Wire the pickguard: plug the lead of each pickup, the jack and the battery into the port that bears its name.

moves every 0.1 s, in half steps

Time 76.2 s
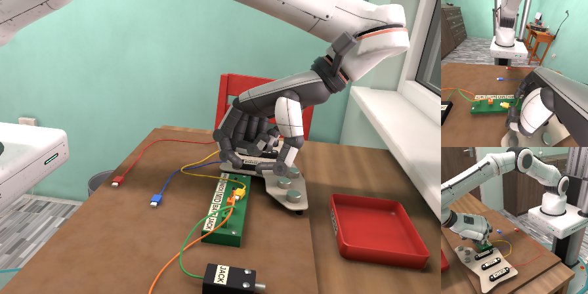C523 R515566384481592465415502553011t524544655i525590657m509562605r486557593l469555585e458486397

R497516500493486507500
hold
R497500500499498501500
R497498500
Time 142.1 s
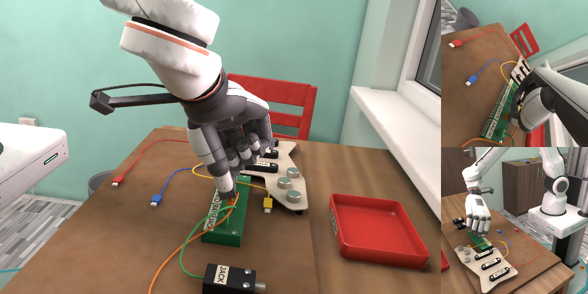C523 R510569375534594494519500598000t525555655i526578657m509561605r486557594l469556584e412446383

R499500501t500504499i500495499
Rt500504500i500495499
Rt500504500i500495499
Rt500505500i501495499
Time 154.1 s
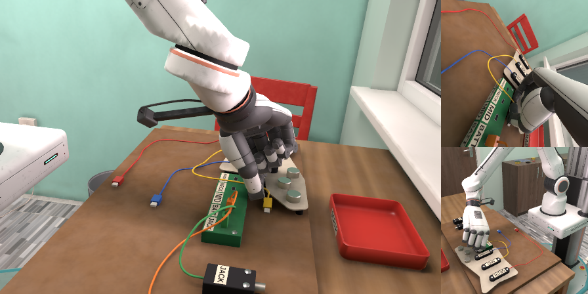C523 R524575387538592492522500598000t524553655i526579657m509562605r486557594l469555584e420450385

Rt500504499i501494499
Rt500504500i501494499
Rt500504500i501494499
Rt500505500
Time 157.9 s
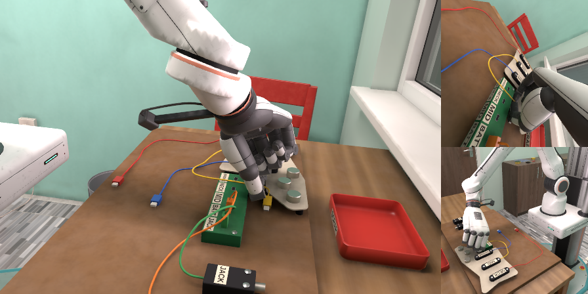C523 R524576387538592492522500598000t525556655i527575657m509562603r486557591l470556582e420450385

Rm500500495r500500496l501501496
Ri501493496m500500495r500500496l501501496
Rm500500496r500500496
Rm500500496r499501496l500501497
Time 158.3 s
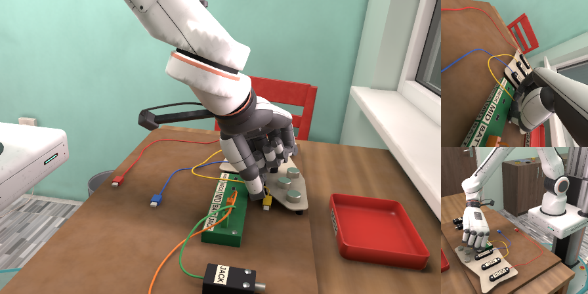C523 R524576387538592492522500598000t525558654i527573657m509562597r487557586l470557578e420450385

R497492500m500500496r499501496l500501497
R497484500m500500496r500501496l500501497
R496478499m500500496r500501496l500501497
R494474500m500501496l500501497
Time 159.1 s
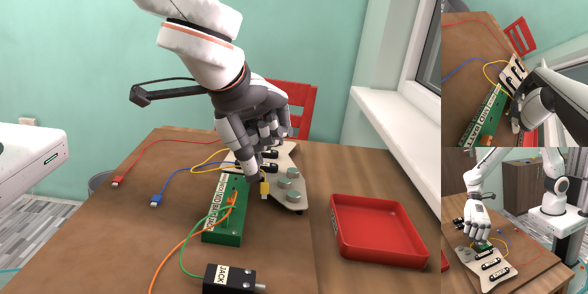C523 R521568388538592492522500598000t525558654i527574657m509564589r485560580l469559572e414447387

R469486505
R467492504
R467498504
R470500504
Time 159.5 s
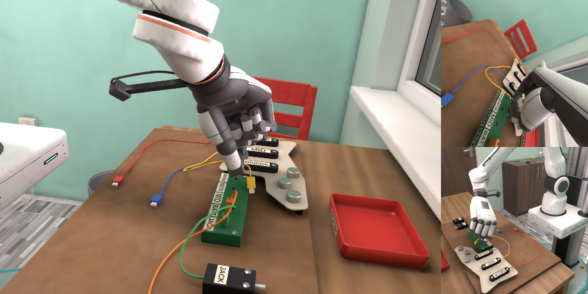C523 R515566389539592492522500598000t525558654i527574657m509564589r486561579l469560572e408444389

R476502504
R483504503
hold
R497498500
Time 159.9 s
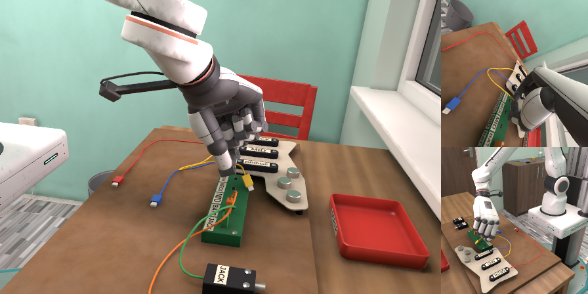C523 R511567389539592492522500598000t525558654i527574657m509564589r486561579l469560572e406443390

hold
hold
hold
hold
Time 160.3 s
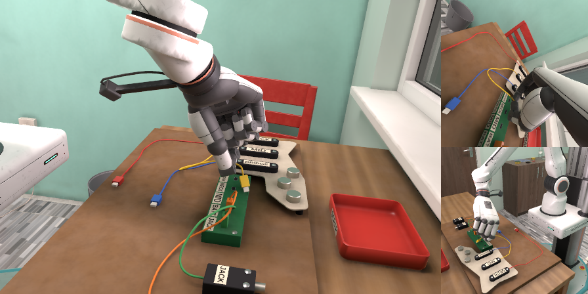C523 R511567389538592492522500598000t525558654i527574657m509564589r486561579l469560572e406443390

hold
hold
hold
hold
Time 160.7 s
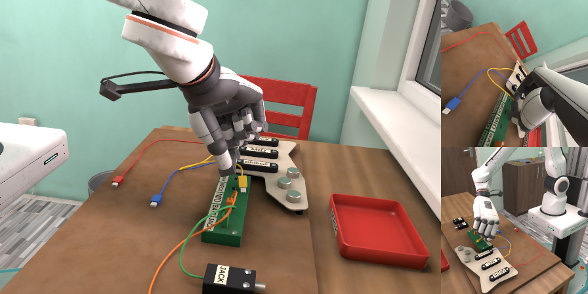C523 R511567389538592492522500598000t525558654i527574657m509564589r486561579l469560572e406443390

hold
R499496499500510500500
R499494499500522500500
R501494499500528500500
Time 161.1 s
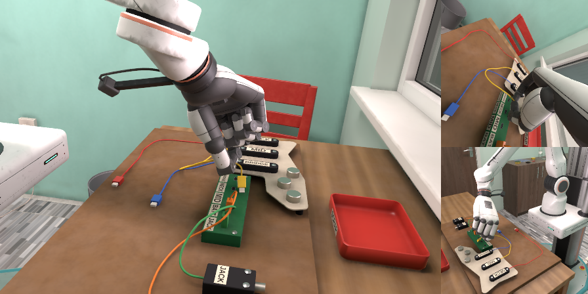C523 R511566389537592488532500595000t525558654i527574657m509564589r486561579l469560572e404443391

R503494497500530500500
R503498494500532500500
R501500496499532499500
R501506499499530499500
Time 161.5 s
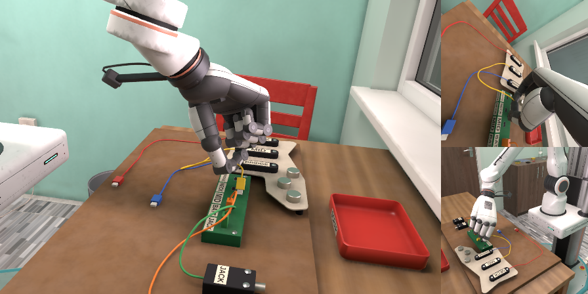C523 R512566388533592481552499586000t525558654i527574657m509564589r486561579l469560572e399441393

R500512503499526499500
R501516507499520499500
R501518510499512499500
R500516508500506500500
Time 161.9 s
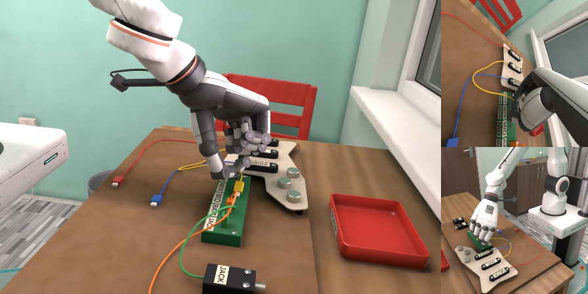C523 R512570389530592475565500576000t525558654i527574657m509564589r486561579l469560572e399441395

R498514507
R500510506
R499506504
R499502501
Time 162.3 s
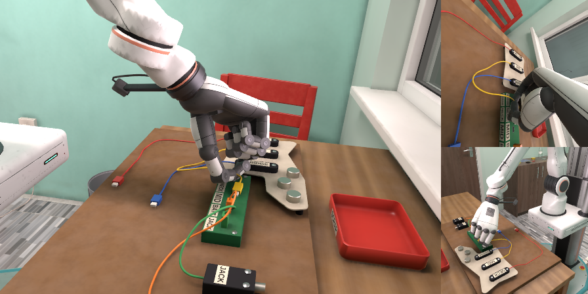C523 R512572390530592475565500576000t525558654i527573657m509564589r486561579l469560572e400441395

hold
hold
R500500500t500505498i501495497l501499501
R500498500t500499499i500502499m500500503r500498503l502497503
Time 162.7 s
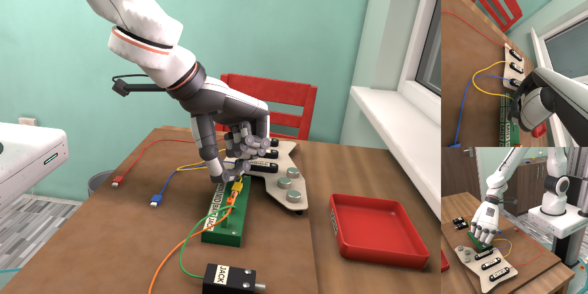C523 R512572390530592475565500576000t525558654i527573656m509564589r486561579l469560572e400441394

Rt500490501i499511500m500498511r500497509l501497508
R497496500t500486501i498515500m500498510
Rt500487501i498514501r500499506l500499505
R499494499t500494500i499507500m499500503r500500503l500500502
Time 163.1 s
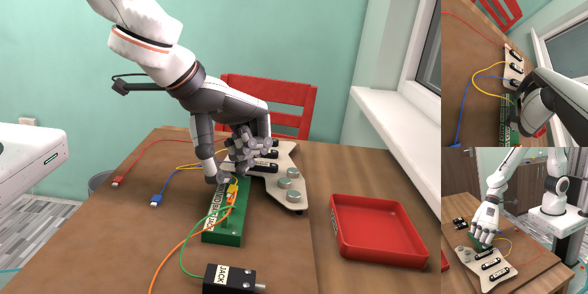C523 R512572390530592475565500576008t524545655i525588656m509562599r486558588l469556580e400441395

R500484500i500502500m499500503r500500503l500500502
R500474500500498500500m500500503r500500503l501500502
R500476500500486503500m500500503r500500503l501500502
R500482500500472506500m500500503l501500502
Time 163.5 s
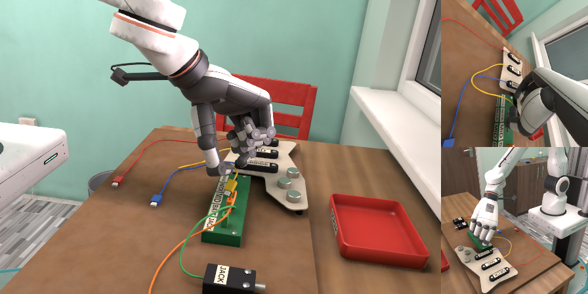C523 R512568390530592476561500579011t524543655i525590657m509562603r486558592l470556582e398441395

R500486497500468508500m500500503r500499502l500500502
R500488497500466508500l500499502
R499488499500466508500
R499490499498466510500
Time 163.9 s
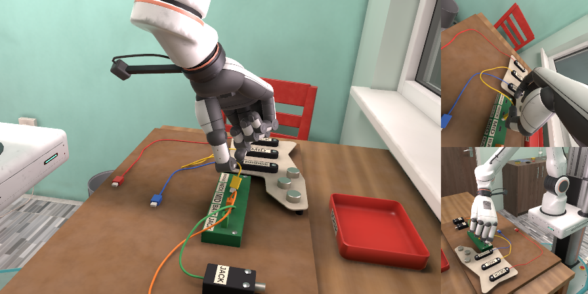C523 R513565391530594484536504593011t525544655i525590657m509562605r486557594l469555585e403442392

R501490499500466511500
R501492499500468511500
R501492499497468511500
R501492499497466511500
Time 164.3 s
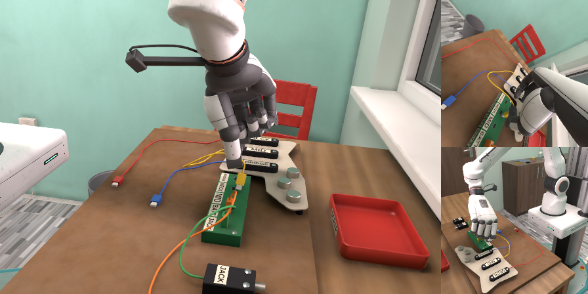C523 R513563391526596489511508599011t525544655i525590657m509562605r486557594l469555585e411445390

R501492499497466511500
R501494499496468513500
R501494499496468513500
R501494499496468513500
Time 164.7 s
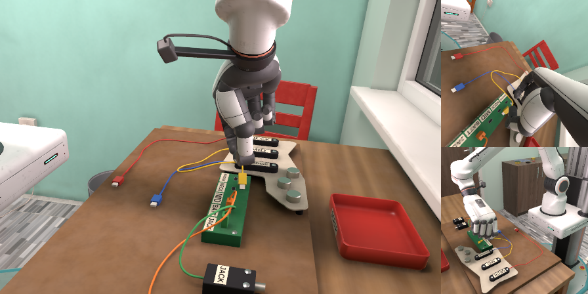C523 R513562391520598492487511599011t525544655i525590657m509562605r486557594l469555585e419449388

R501496499494470514500
R501498501494468514500
R501498501494468514500
R501498499493470513500
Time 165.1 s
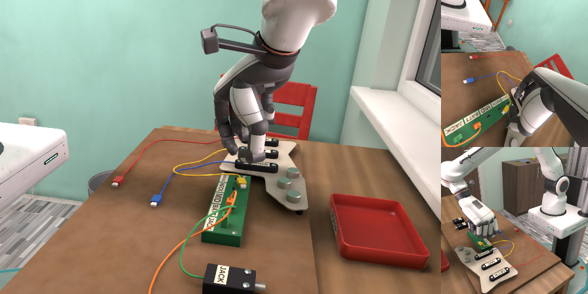C523 R513562391511599491459513591011t525544655i525590657m509562605r486557594l469555585e429454389

R501500499491470514500
R501500499491468514500
R503500500491468514500
R501502499491470514500
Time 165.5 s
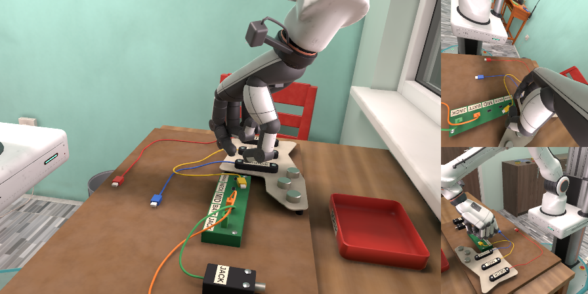C523 R513562391504599487438513577011t525544655i525590657m509562605r486557594l469555585e437461391

R500504500490470513500
R500504500489470514500
R500502500489470514500
R501504499487470513500
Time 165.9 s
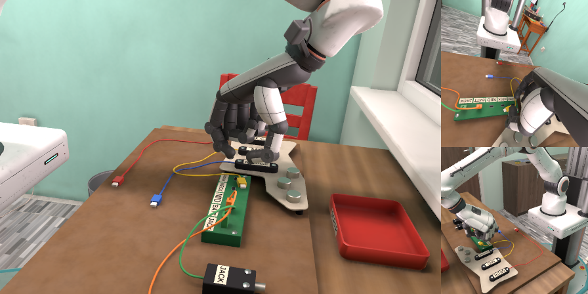C523 R513563391498598479420511559011t525544655i525590657m509562605r486557594l469555585e444467394

R500506500487470513500
R500506500487472513500
R500506500487472513500
R499508499486470514500
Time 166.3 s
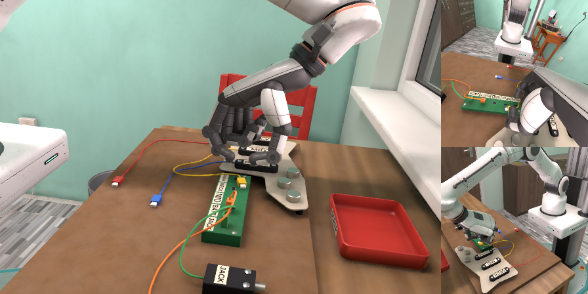C523 R513565390494595469408507539011t525544655i525590657m509562605r486557594l469555585e450473400

R497508500486470514500
R500508500484472513500
R497510500486474511500
R497512500489478508500
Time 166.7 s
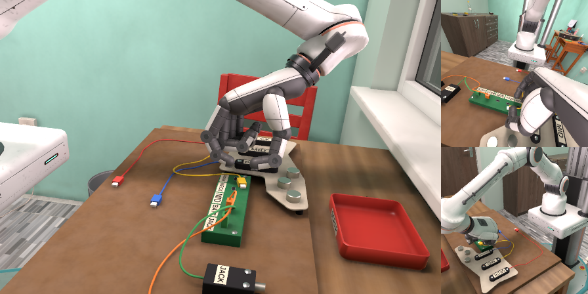C523 R513567390493590457402501518011t525544655i525590657m509562605r486557594l469555585e453478406

R499506499493488504500
R499500499
hold
hold
R497500506500492500500
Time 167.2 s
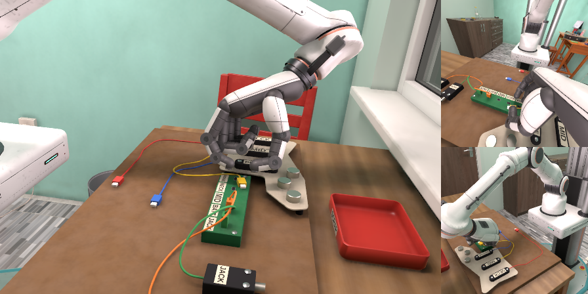C523 R513568390493589455401500515011t525544655i525590657m509562605r486557594l469555585e453479408

R497504514500484500500
R496504518500482500500
R496502516500482500500
R496504516501482499500
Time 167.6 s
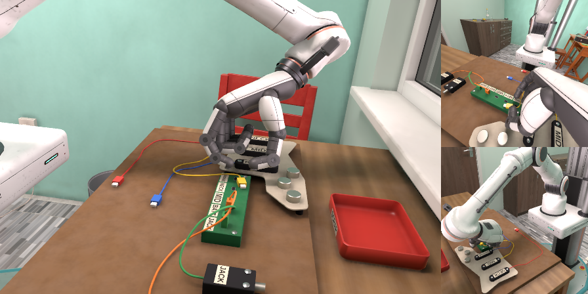C523 R513569393499589454400500502011t525544655i525590657m509562605r486557594l469555585e451477411

R496504516501484499500
R497500508500490500500
hold
hold
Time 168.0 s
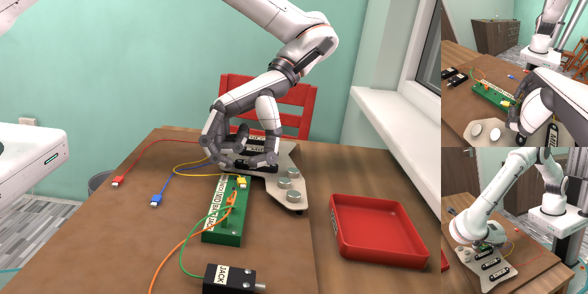C523 R513570395503589455400500494011t525544655i525590657m509562605r486557594l469555585e450475413

hold
R499500496
R499502493500498500500
R499504490
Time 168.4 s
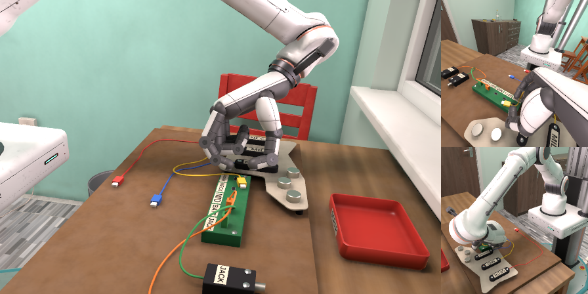C523 R513571395503589455400500493011t525544655i525590657m509562605r486557594l469555585e450475413

R499506490
R499506490
R499506490501498501500
R499504490
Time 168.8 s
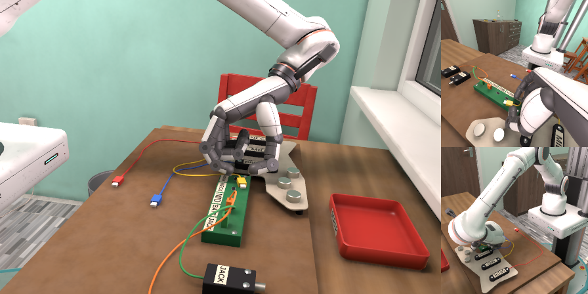C523 R513572393503589455400499492011t525544655i525590657m509562605r486557594l469555585e450476412

R499504490501498499500
R497504489
R499504490500498500500
R499504493
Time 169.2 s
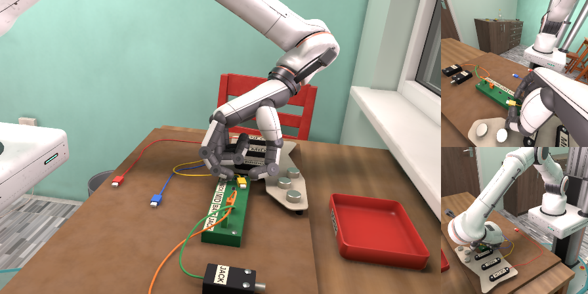C523 R513574391504589455400500491011t525544655i525590657m509562605r486557594l469555585e450475411

R497504497
R497504500
R499504499
R499504499
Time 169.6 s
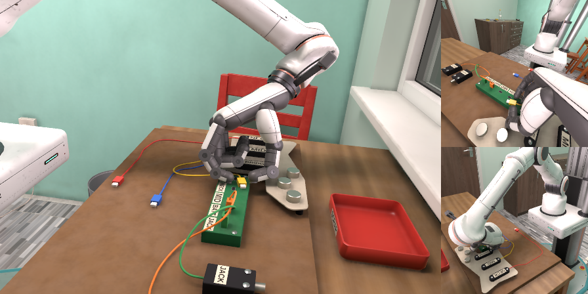C523 R513575391504589455400500491010t525544654i525590656m509562605r486557594l469555585e451476411

R499504499
R499498499
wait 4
Rt499500501
hold
R497498500
R497496500
hold
hold
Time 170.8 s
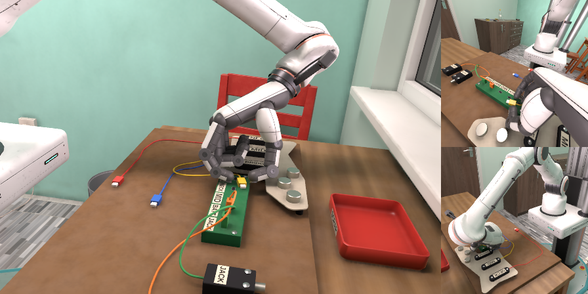C523 R513574391504589455400500491011t524544655i525590656m509562605r486557594l469555585e451476411

hold
Rt500505499i500495500
hold
Ri500495500
Rt501502500i501495500
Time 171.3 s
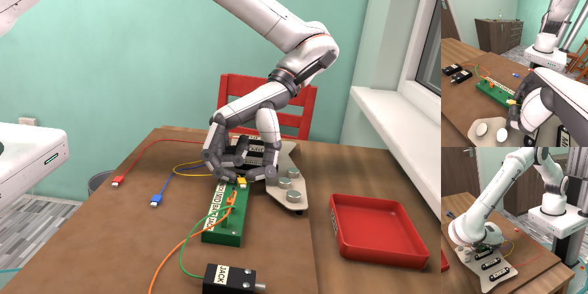C523 R513574391504589455400500491004t524548654i525586657m509562605r486557594l469555585e451476411

Ri501495500
Rt500502500i500495500
Rt500503500i500495500
Rt500504500i500499500
Rt500502499i500497498m500500499r500500499l501500499
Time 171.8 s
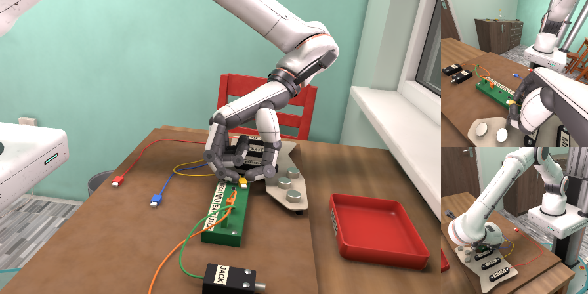C523 R513574391504589455400500491000t524550655i526581658m509562605r486557594l469555585e451476411

Rt500504497i501494496m500500496r500500496l501501496
Rt501507496i502491495m500499495
Rm500500495r500500496l501501496
Rt501509496i501491496m500500495r500500496l501501496
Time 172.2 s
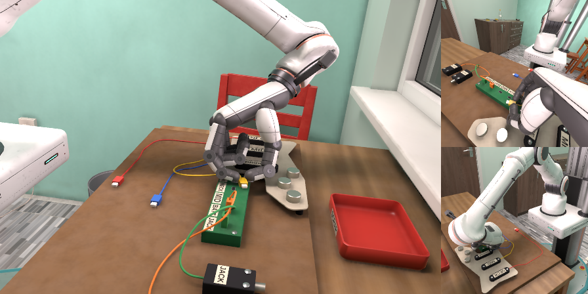C523 R513574391504589455400500491000t524550654i526580656m509561601r486557590l470556581e451476411

Ri501491496m500500495r500500496
Rt501508497i501493497m500500496r500501496l500501497
Rt501505498i501495498m500500496r500501496l500501497
Rt501504498i501496498m500500496r499501496l500501497
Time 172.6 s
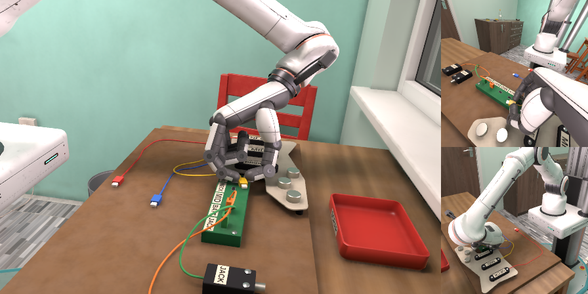C523 R513574391504589455400500491000t524550654i526580657m509561595r486557585l470557577e451476411

Rm500501496r499501496l500501497
hold
Rm500502498r500502498
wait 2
Rm500500499r499502499l500501499
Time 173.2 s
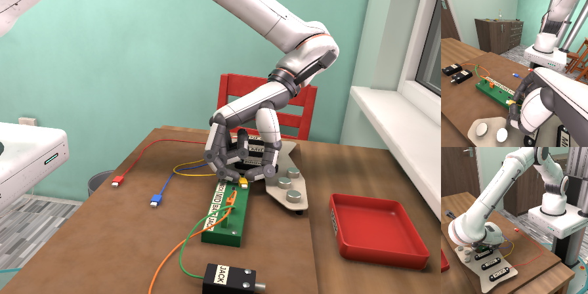C523 R513574391504589455400500491000t525550654i526580657m509564590r486560580l469559573e451476411

Rt501505498
Ri501495498
Rt501506498r500501499
R497494497504502499500i501494497
R497488497514510497500
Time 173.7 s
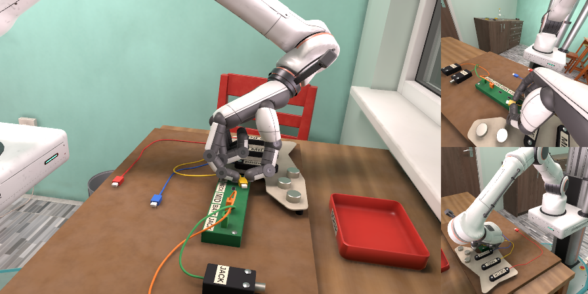C523 R513574391504590457400500492000t525550655i526580657m509563589r486561579l469560573e450475411

R497484494524516496500
R497484494530518496500t501507497
R494486494531520495500i501493496
R493488493530522493500t501508496i501492496
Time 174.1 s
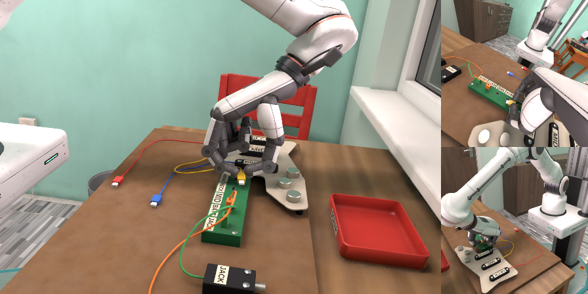C523 R513571391503597477400504507000t525550655i526580657m509563589r486561579l469560573e448472404

R493488490531522492500t501509496i501491496
R493488490530520490500
R493488490528520489500i502491495
R492490491528522489500i502492496
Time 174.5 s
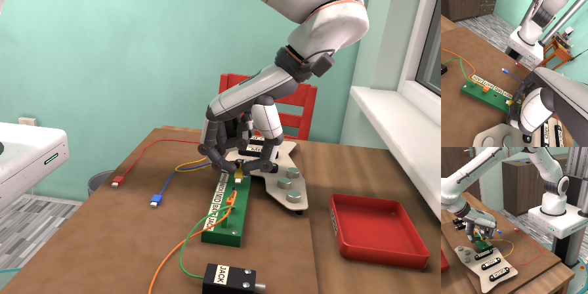C523 R512569390509600498403509524000t525550655i526580657m509563589r486561579l469560573e444466396

R490490490528522489500
R490490490527522488500
R490492490527522488500t501507497i501493496m500501499
R489492489526522486500
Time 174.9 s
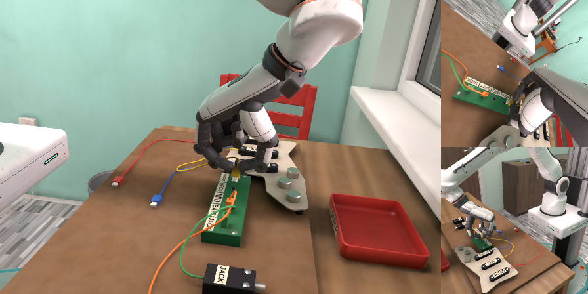C523 R512567389518597514409511540000t525550655i527580657m509564589r486561579l469560573e437461389

R489492489526522486500t501508497i501492496
R490494490524522485500t501509496i501491495
R490496490524524485500
R489494491521524485500
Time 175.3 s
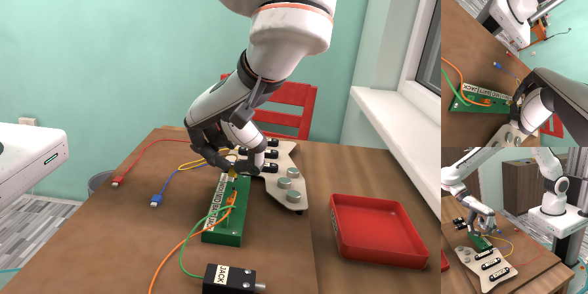C523 R510565387534590528421512560000t524550655i526580657m509564588r486561579l469560572e430456383

R489494489520526483500t501508496i501492496
R489496489520526483500t502509496
R490496490520524483500i502491495
R492496491519526482500
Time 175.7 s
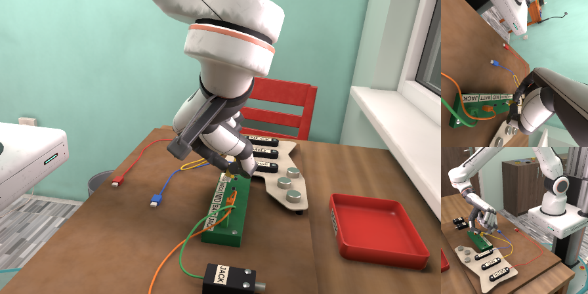C523 R510564385552579532436511576000t525550655i526580657m509564588r486561579l469560572e422452380

R489498491519528482500
R489498491517526483500
R492498491516526482500
R493498493516528482500
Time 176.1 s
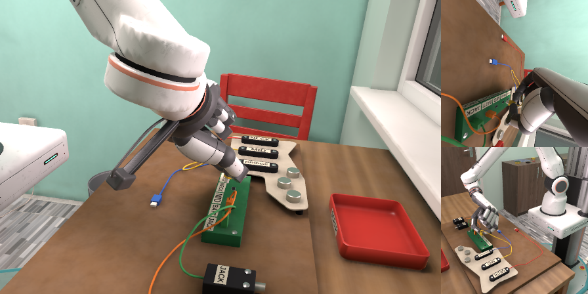C523 R509563382568567529455508589000t525550655i526579657m509564588r486561579l469560572e415449378

R493500493514530483500t501509496i501492496
R492500491512530483500t501510495
R493500493512530483500i502491495
R494502494512530483500i502490495
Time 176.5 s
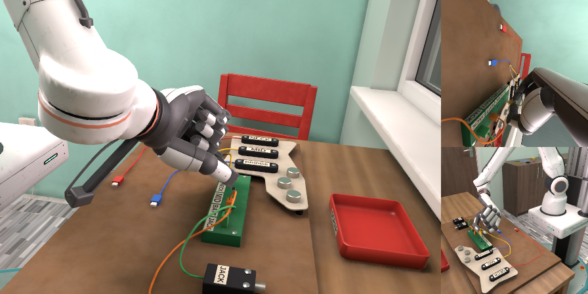C523 R509563380582555517477503597000t525550655i526580657m509564588r486561579l469560572e409447378

R496504493512530483500t500509497i501491496
R497502494510530485500t500510496i501491495
R499504496509532486500t501510496i502490495
R497504497507532485500
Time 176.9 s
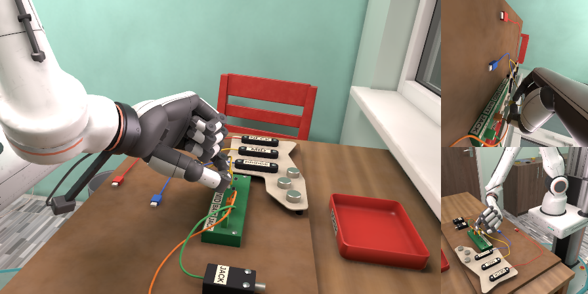C523 R509564377589545500501497600000t524550655i526580657m509564588r486561579l469560572e407446379

R499506496507530487500
R501508496504522490500
R503508497503514494500
R501504499t501509496i501491495
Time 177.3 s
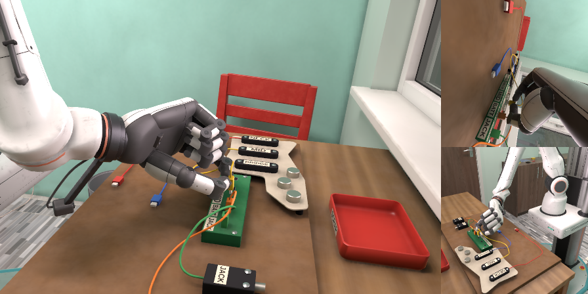C523 R509565376591540488516493598000t524550655i526579658m509564588r486561579l469560572e408446379

Rt501508497i501492496
Rt501505498i501494497
Rm500500501
R500500500m500499501
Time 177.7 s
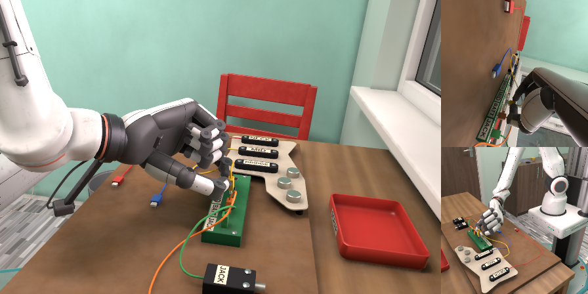C523 R509565376591540488516493598000t524550655i526579658m509564589r486561579l469560572e408446379

R501504496r500500501
R500508494
R499508496
R499506499
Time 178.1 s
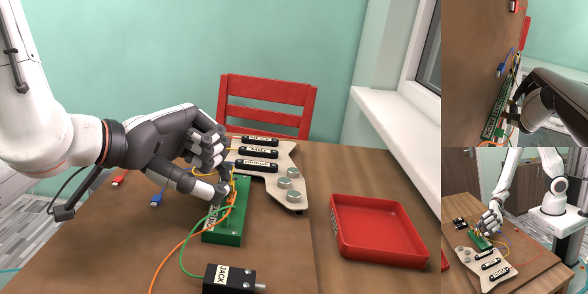C523 R509567375591540488516493598000t524550655i526579658m509564589r486561580l469560573e409447377

R500504500
R499504501
R499502501
R500500503
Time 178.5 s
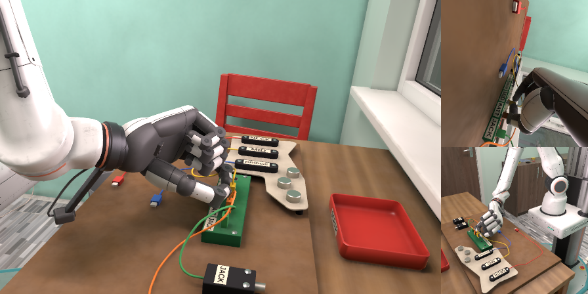C523 R509568375591540488516493598000t524550655i526579657m509564589r486561580l469560573e410447377

hold
R500500503
hold
hold
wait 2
